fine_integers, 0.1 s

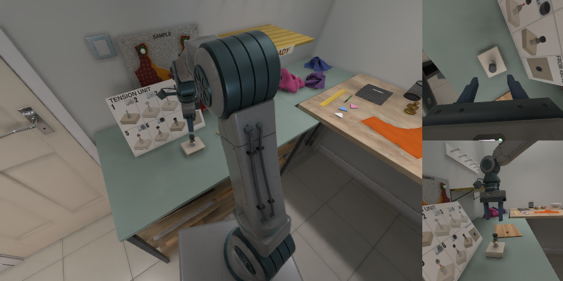R 528 125 167, -1 0 -100, 100 0 -1, 60. Base. Camera 1 136 642, 65 -12 -75, -19 -98 0
52756,12493,16735,-22169,-22177,40,5962,0,0,0

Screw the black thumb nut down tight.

done
